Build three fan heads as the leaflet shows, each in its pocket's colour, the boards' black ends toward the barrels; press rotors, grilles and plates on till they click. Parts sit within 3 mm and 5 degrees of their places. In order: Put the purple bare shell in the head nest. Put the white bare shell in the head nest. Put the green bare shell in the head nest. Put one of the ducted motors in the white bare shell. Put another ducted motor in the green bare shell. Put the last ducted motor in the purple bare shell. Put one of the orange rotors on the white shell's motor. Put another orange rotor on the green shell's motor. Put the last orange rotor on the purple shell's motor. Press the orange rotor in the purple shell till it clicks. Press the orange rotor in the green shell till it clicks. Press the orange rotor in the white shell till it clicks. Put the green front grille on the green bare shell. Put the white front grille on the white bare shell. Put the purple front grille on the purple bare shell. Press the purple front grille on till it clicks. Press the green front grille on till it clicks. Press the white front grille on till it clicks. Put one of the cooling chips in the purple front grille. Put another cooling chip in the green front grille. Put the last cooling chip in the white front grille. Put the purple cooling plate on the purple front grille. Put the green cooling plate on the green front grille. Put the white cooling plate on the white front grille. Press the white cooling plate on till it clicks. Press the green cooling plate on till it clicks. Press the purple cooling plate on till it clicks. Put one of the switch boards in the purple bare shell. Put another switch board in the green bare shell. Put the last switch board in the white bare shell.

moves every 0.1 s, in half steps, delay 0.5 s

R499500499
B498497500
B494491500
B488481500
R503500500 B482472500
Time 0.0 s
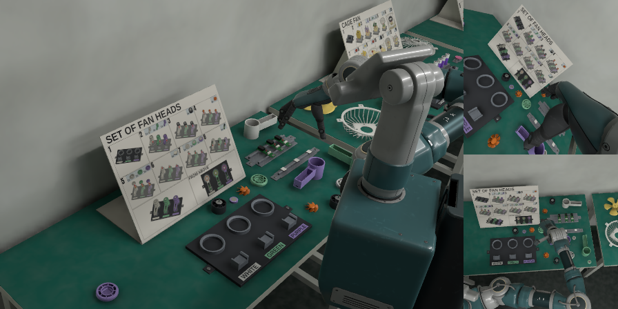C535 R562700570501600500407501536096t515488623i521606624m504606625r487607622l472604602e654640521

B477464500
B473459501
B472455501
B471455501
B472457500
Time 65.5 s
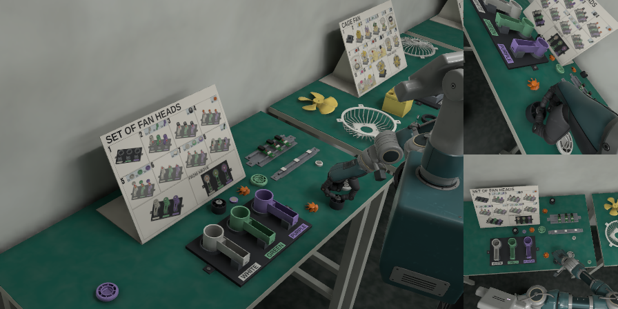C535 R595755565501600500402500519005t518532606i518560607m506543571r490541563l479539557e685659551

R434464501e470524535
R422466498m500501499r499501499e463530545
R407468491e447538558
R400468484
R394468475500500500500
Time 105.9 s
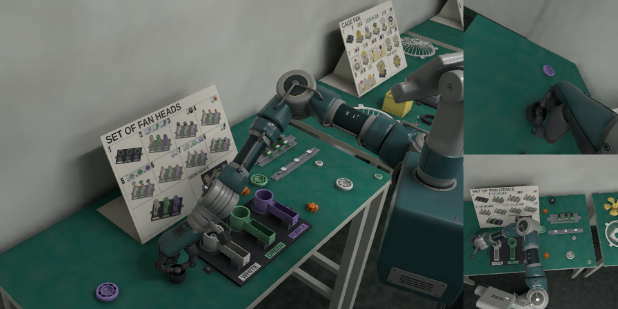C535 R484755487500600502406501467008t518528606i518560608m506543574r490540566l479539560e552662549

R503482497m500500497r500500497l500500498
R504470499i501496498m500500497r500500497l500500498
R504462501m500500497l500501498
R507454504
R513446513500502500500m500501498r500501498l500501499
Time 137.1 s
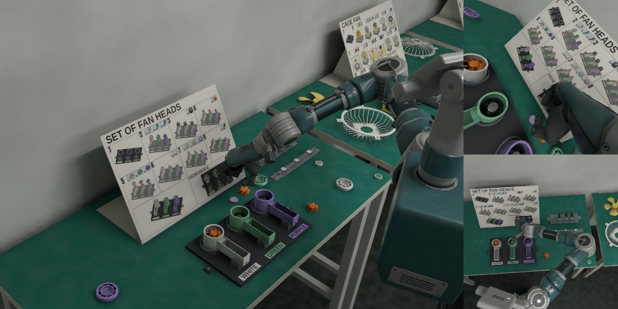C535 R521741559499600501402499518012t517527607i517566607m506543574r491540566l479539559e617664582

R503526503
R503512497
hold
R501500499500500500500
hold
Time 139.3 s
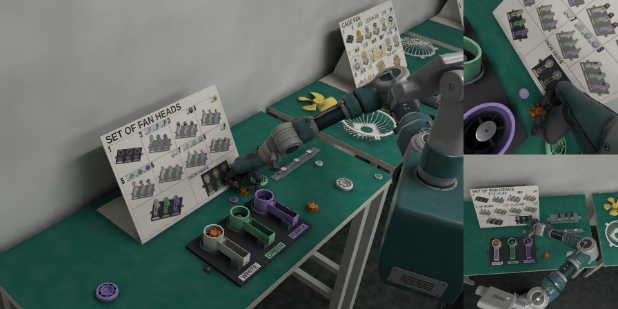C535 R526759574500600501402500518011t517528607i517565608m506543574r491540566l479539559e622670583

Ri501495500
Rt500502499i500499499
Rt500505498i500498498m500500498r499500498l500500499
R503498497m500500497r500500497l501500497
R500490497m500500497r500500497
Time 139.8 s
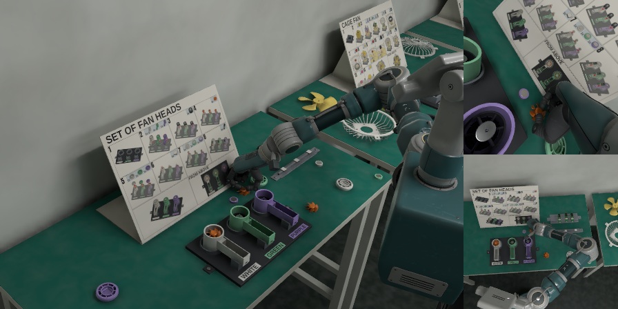C535 R526759574500600501402500518005t517530607i518557608m506543574r491540566l479539559e622670583

R497482494t500502498m500500497r500500497l501501498
R492472489i501495497m500500497r500500497l500500498
R485466482m500500497r500500497l500500498
R476464473
R472464460m500500497r500501498l500501498
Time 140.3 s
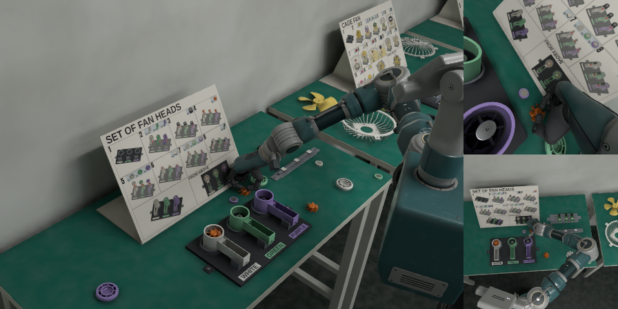C535 R527759574500600501402500518004t517531607i518557608m506543573r490540564l479539558e622670583

R472462449
R473458436
R478456424m500501498r499501499l500501499
R486454412
R498454407
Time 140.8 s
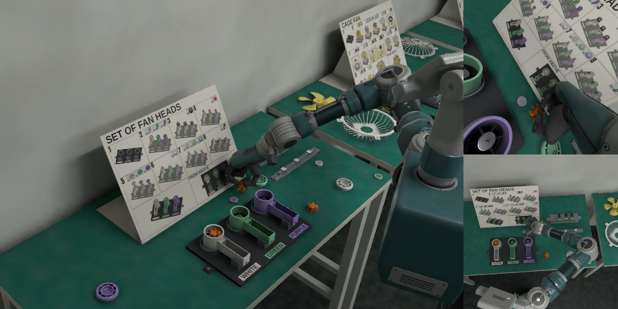C535 R524753572500600501402500518004t518531606i518557609m507543568r490540560l479540554e621669583

R509460407
R520470412499498499500
R526490427
R527510448
R521522468
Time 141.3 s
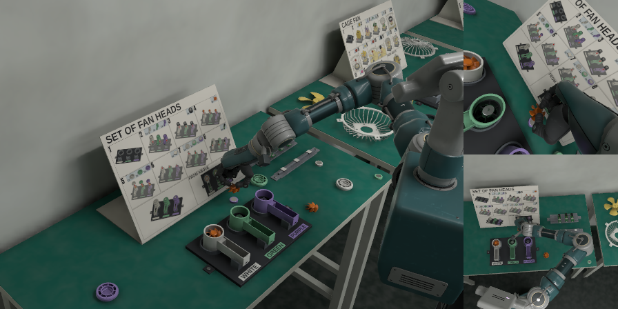C535 R517742555500600501402500519004t518531606i518557609m507544564r490542558l478541552e613667582

R511522483e493504499
R504518493
hold
hold
hold
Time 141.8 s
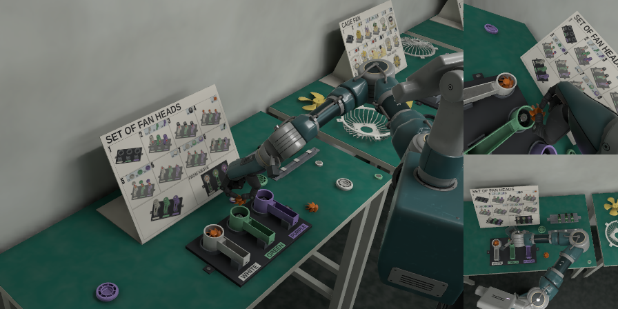C535 R521736536500600501402500518004t518531606i518557609m507544564r490542558l478541552e608666582

R501498499500500503500
R500500500500502506500
R500502500499502507500
R500506500499500507500
R500512500
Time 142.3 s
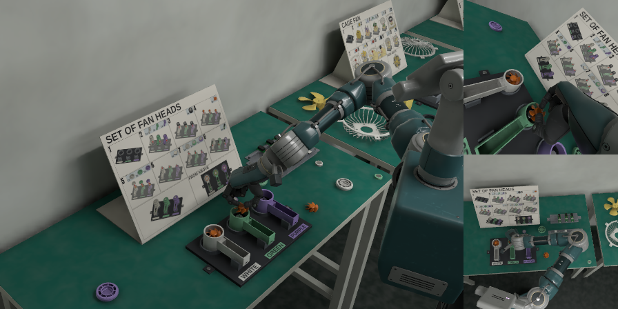C535 R523741534500600500402500518004t518531606i518557609m507544564r490542558l478541552e607667582

R500518497499500504500
R500522497
R500522497
R500516497t499501499r500501500
R500510497
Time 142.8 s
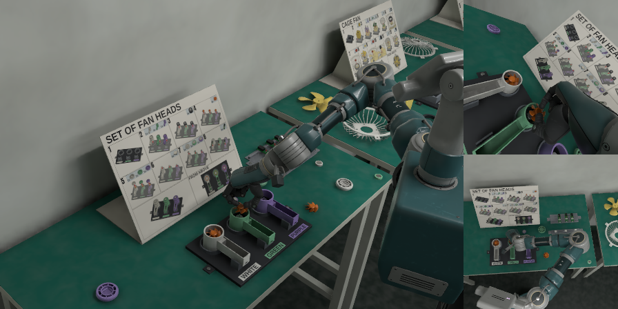C535 R522741534496600499402496518004t518531606i518557609m507544564r490542558l478541552e608668582

R501504499
R501502499
hold
hold
Ri501497498
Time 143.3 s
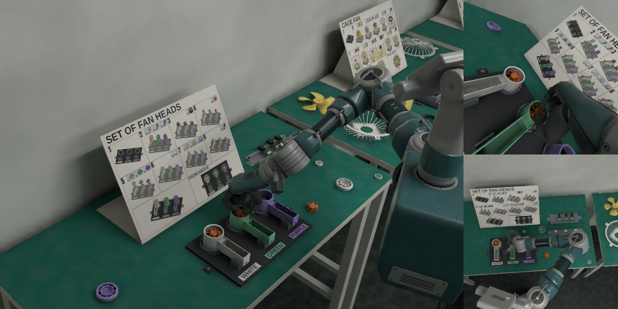C535 R522746534494600499402495518004t518531606i518557608m507544564r490542558l478541552e608671582

Rt501500500i500499500
Rt500499500i500501500
Rt500498500i500502500
Rt500497501i500503500
Rt499496501i499503500
Rt499492501i499508499m500499504r500499502l500499502
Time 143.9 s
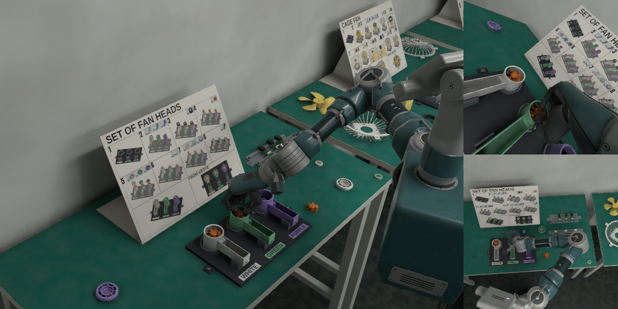C535 R522747534494600499402495518004t518531606i518557608m507544564r490542558l478541552e608671582

Rt499492501m500500506r500499505
Rt499493501i499506500m500500506r500500504l501498503
R503502497i500502500m500500505r500500504l500499503
R503498497t500501501m500500504r500499504l501499505
R503490497t500503500i500496499m500500502l501500503
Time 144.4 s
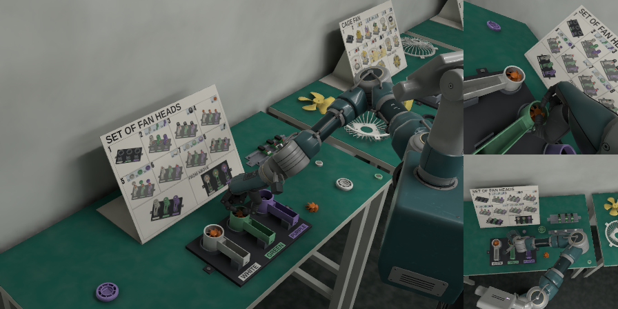C535 R522747534494600499402495518008t518529606i518560608m507544564r490542558l478541552e608671582

R504476501t500507498i501492497m500500498r500500499l501500499
R506462506t501510496i502490495m500500497r500500497
R514460517501500499500t500500501i499503501m500500502r500500501l500500502
R528462534t500497502m500500502r500500502l500500502
R546472550m500500502r500500502
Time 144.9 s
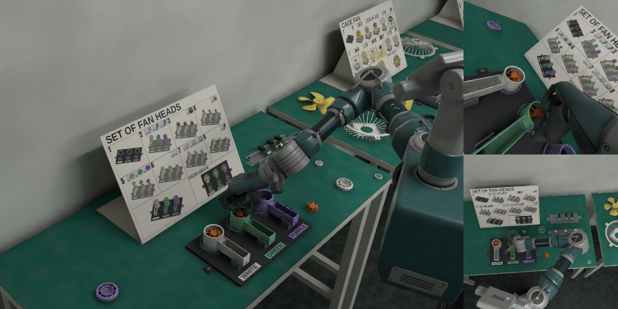C535 R522746534495600499402495518016t517524606i517567608m507544573r490541565l479539558e608671582

R563484558501500499500m500500501l500500501
R578496561
R586504558501500496500
R593512551
R597516544501500496500
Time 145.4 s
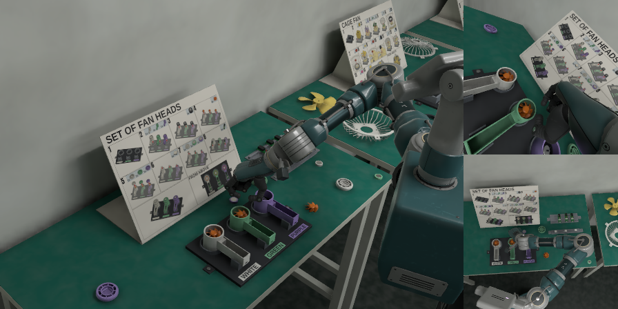C535 R526738540495600499402495519011t517528606i518565607m507544573r490541565l479539559e615668582

R600522536e622524444
R600526530503500497500
R595532519
R586540510501500496500
R566544502e555498456
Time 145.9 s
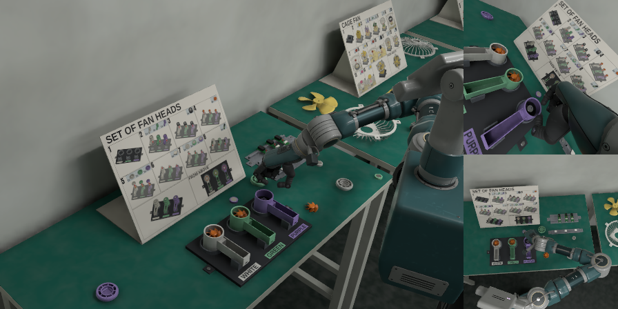C535 R547738554497600500402497519012t517528606i517566607m507543574r490541566l479539560e646671578

R545546497e535504470
R525540497e513502487
R511532497e499502499
R503520497
hold
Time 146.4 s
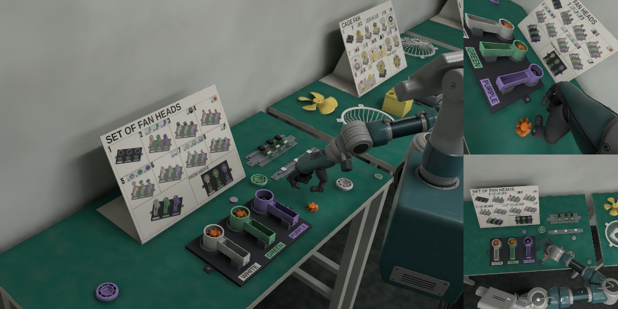C535 R571746560499600501402499518012t517528606i517566607m507543574r490541566l479539560e673674563

hold
R499500499
hold
R497504497
R497508494
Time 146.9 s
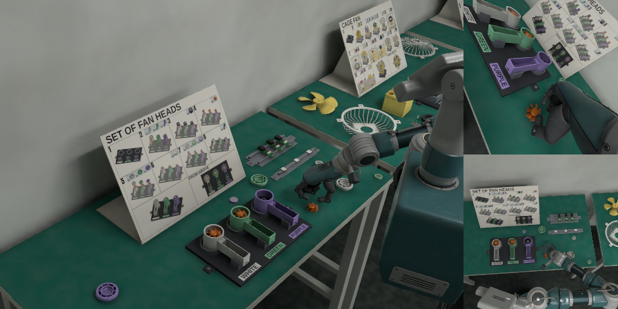C535 R576754560500600501402500518012t517528606i517566607m507543574r490541566l479539560e677675560

R497512494499500499500
R497516497
R499516499e486492511
R499514499e489488511
R500508497e490492507
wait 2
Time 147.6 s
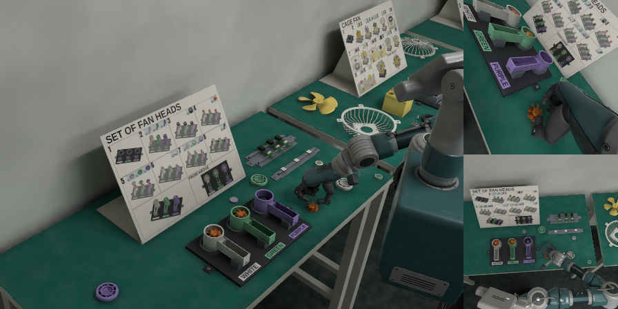C535 R576756559500600501402500518012t517528606i517566607m507543574r490541566l479539560e676676561

Ri500501501
hold
hold
R499502499
hold
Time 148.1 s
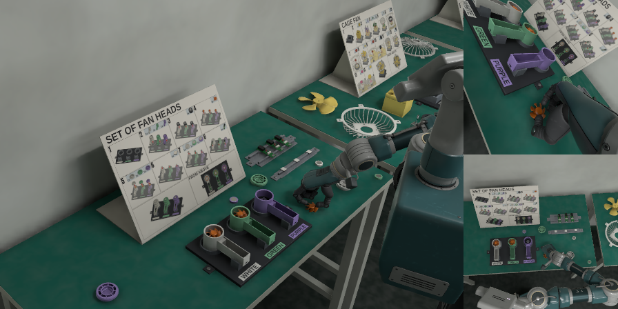C535 R576759559501600500402501518012t517528606i517566607m507543574r490541566l479539560e673674563

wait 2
Rt500505500i500496500
hold
Ri500495500
Ri500496501
Rt500497500i500496501
Ri500495500
R500502497i500495500
Ri500495500
